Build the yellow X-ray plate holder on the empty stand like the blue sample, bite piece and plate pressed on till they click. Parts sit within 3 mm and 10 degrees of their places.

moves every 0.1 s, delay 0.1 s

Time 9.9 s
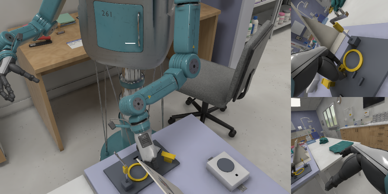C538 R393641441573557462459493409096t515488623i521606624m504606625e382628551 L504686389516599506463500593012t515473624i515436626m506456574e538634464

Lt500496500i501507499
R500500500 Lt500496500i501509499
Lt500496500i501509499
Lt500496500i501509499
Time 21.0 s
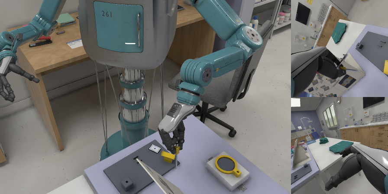C538 R393641441573557462459493409096t515488623i521606624m504606625e382629551 L522646375520595474580500560002t515466625i516444626m506455563e583606452

L551501503
L551503503
L551504502
L551504502501500500500
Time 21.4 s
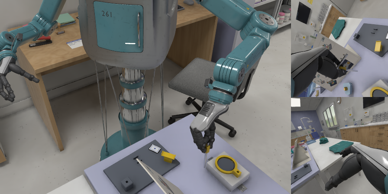C538 R393641441573557462459493409096t515488623i521606624m504606625e382629551 L547647377519595474581499559002t515466625i516444626m506455563e596597460

L550505503
L545506503
L538508502
L527508501
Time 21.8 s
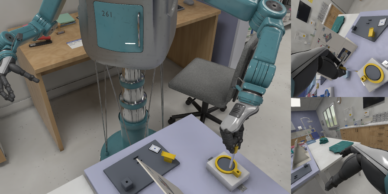C538 R393641441573557462459493409096t515488623i521606624m504606625e382629551 L567650378519595475581499559002t515466625i516444626m506455563e603588466

L516507501
L507505501
L502504500
hold
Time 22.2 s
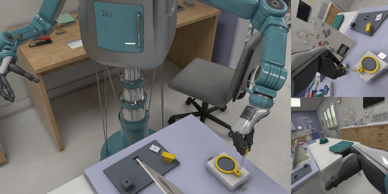C538 R393641441573557462459493409096t515488623i521606624m504606625e382629551 L573652378519595475581499559002t515466625i516444626m506455563e605587468

hold
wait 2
L500500501
L499502501
L498504502
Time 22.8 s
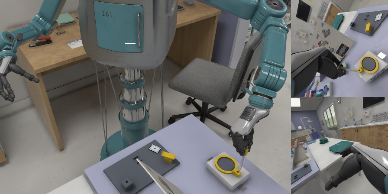C538 R393641441573557462459493409096t515488623i521606624m504606625e382629551 L573653378519595476581499559002t515466625i516444626m506455563e604587468

L497505502
L499505501
L500506500
L500506499
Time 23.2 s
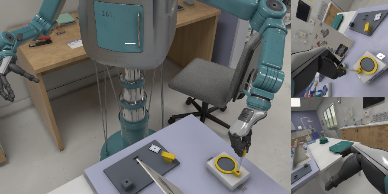C538 R393641441573557462459493409096t515488623i521606624m504606625e382629551 L572655379519595476581499559002t515466625i516444626m506455563e604588468

L501505499500501501500
L501505499500501502500
L502506500500501502500
L501506500501501501500
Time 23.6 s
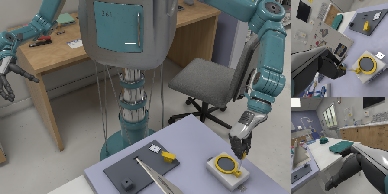C538 R393641441573557462459493409096t515488623i521606624m504606625e382629551 L572658378517595476582500558002t515466625i516444626m506455563e604590468

L501505500
L500505500
L500506500
L500506500
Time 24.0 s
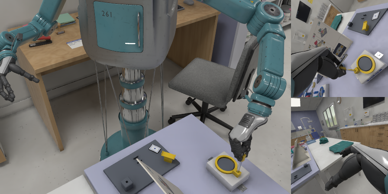C538 R393641441573557462459493409096t515488623i521606624m504606625e382629551 L572660378516596476582500557002t515466625i516444626m506455563e603592467

L501506500
L501506500
L500506500
L499506500
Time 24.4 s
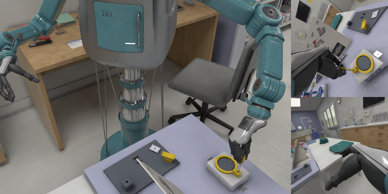C538 R393641441573557462459493409096t515488623i521606624m504606625e382629551 L573662378516596476582500557002t515466625i516444626m506455563e602593467

L500506500
L500505500
L500505500
L500506500
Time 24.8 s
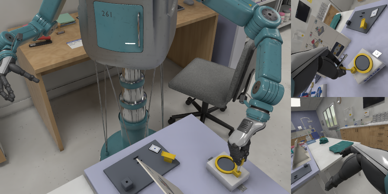C538 R393641441573557462459493409096t515488623i521606624m504606625e382629551 L572665378516596476582500557002t515466625i516444626m506455563e601595467

L500506500
L500504500
hold
hold
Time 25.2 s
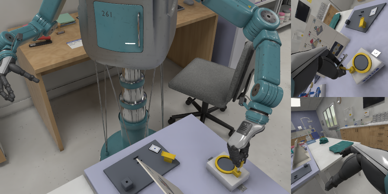C538 R393641441573557462459493409096t515488623i521606624m504606625e382629551 L572667378516596476582500557002t515467625i516444626m506455563e600597467

Lt501492498i501507498
Lt500498499i500502499
Lt500501500i500499500
Lt500501500i500499500
L500499500t500502500i500498500
Lt500502500i500498500
L500496501t500506499i499492499m500500502
L499492502t500510500i499488500m500501505
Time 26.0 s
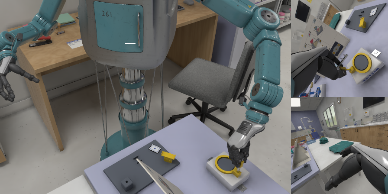C538 R393641441573557462459493409096t515488623i521606624m504606625e382629551 L572667378516596476582500557006t515469625i516441626m506455563e601596467

L496484504t500514500i499484500m500501504
L493476506500499500500t500512500i500487500m500501507
L487469507500497501500t500507500
L481467509500494500500m500500506
